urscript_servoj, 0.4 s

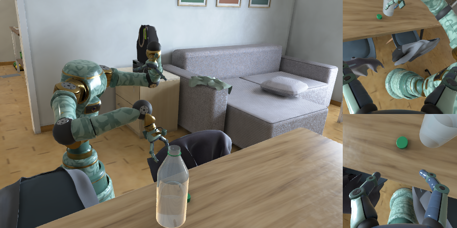R joints 80 65 -60 101 -114 84 -31, 489 -305 143, 46 -8 -89, -41 -90 -13, 58, tips 0 -35 96, 0 34 97. L joints 81 39 -28 120 -72 88 -70, 341 45 317, 11 -78 -61, -90 -34 28, 83, tips 0 73 79, 0 -73 80. Torso joints 263. Camera 685 -1190 656, -18 91 -37, 98 21 4
servoj([1.3909, 1.1268, -1.0386, 1.7660, -1.9964, 1.4747, -0.5478]) # right
rq_move(78) # right
set_thumb([0.000, -0.035, 0.096]) # right
set_index([0.000, 0.034, 0.097]) # right
servoj([1.4188, 0.6843, -0.4870, 2.0998, -1.2643, 1.5356, -1.2211]) # left
rq_move(0) # left
set_thumb([0.000, 0.073, 0.079]) # left
set_index([0.000, -0.073, 0.080]) # left
set_torso([0.263])

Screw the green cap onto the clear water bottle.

servoj([1.3820, 0.8475, -1.1260, 1.2919, -2.1555, 1.4149, -0.6315]) # right
rq_move(77) # right
servoj([1.4189, 0.6843, -0.4863, 2.1010, -1.2632, 1.5356, -1.2201]) # left
set_thumb([0.000, 0.074, 0.079]) # left
set_index([0.000, -0.072, 0.081]) # left
